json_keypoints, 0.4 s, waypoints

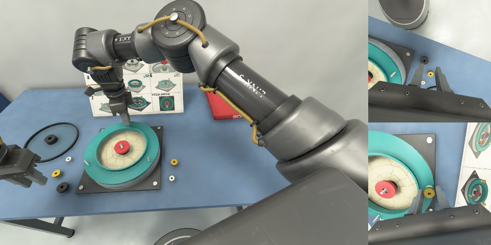R 595 17 83, 0 0 -100, 99 -13 0, 31. L 429 282 104, 0 0 -100, 22 97 0, 28. Base. Camera 123 -30 526, 62 -26 -74, -39 -92 0
{"right": {"points": [595.2, 16.9, 202.8, 569.7, 20.1, 82.8, 620.5, 13.3, 82.8]}, "left": {"points": [429.3, 282.7, 224.2, 434.7, 305.8, 104.1, 423.9, 258.8, 104.3]}, "base": [0.0, 0.0, 0.000]}

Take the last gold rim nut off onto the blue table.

{"right": {"points": [595.1, 17.0, 203.4, 582.8, 39.4, 83.4, 607.3, -5.6, 83.4]}}
